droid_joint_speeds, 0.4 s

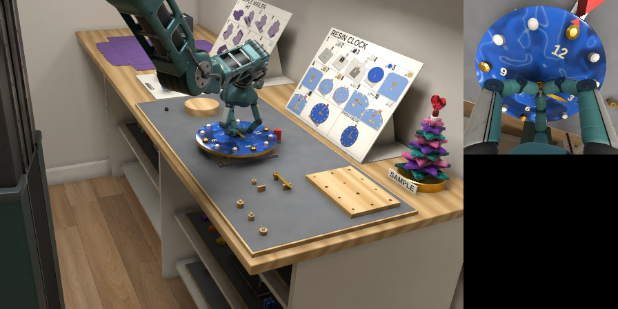R joints -46 29 62 35 -69 119, 380 401 897, -1 0 -100, 20 -98 -1, 9, tips 0 -13 136, 11 6 135, -12 7 136. Torso joints 808. Base. Camera 116 -837 1467, 18 88 -45, 98 -18 4

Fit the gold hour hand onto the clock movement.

[0.00, 0.00, 0.03, -0.01, -0.02, 0.02, 1.00, 0.000, 0.000, 0.000, 0.000, 0.000, 0.000, 0.000, 0.000, 0.000, 0.001, 0.000, 0.000, 0.000]
